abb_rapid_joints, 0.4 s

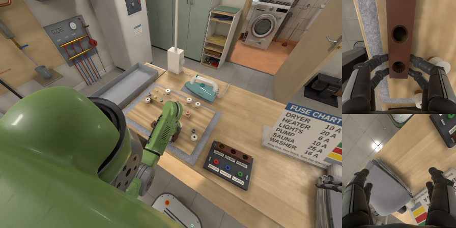R joints 29 -7 89 33 114 156 30, 468 -413 205, 0 1 -100, 58 81 1, 126, tips 18 -74 147, 18 74 147, -18 74 147, -18 -74 147. L joints 13 -32 64 72 133 130 -60, 406 275 29, 0 0 -100, 100 0 0, 38, tips 19 27 146, 18 -27 146, -18 -27 146, -18 26 146. Torso joints 811. Base. Head 37 53. Camera 92 44 764, 48 37 -80, 60 -80 0
T_ROB_R: MoveAbsJ [29.4,-6.7,89.1,33.4,113.7,155.7,29.8], vmax, fine, tool0;
T_ROB_R: g_MoveTo 126.1;
T_ROB_R: Set_thumb [18.4,-73.9,146.7];
T_ROB_R: Set_index [18.4,73.7,146.7];
T_ROB_R: Set_middle [-18.4,73.7,146.7];
T_ROB_R: Set_ring [-18.4,-73.7,146.7];
T_ROB_L: MoveAbsJ [13.4,-32.3,63.9,72.0,132.7,130.4,-60.5], vmax, fine, tool0;
T_ROB_L: g_MoveTo 37.6;
T_ROB_L: Set_thumb [18.7,26.7,146.1];
T_ROB_L: Set_index [18.4,-26.9,146.1];
T_ROB_L: Set_middle [-18.4,-27.0,146.4];
T_ROB_L: Set_ring [-18.4,26.4,146.4];
Set_torso [810.7];
Set_base [0.0,0.0,0.0];
Set_head [37.1,52.7];

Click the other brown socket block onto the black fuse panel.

T_ROB_R: Set_ring [-18.4,-73.6,146.7];
T_ROB_L: MoveAbsJ [12.7,-33.1,65.9,72.1,131.2,132.6,-61.3], vmax, fine, tool0;
T_ROB_L: g_MoveTo 20.7;
T_ROB_L: Set_thumb [18.7,-3.3,133.1];
T_ROB_L: Set_index [18.4,14.1,125.8];
T_ROB_L: Set_middle [-18.4,14.6,125.7];
T_ROB_L: Set_ring [-18.4,-15.1,125.8];
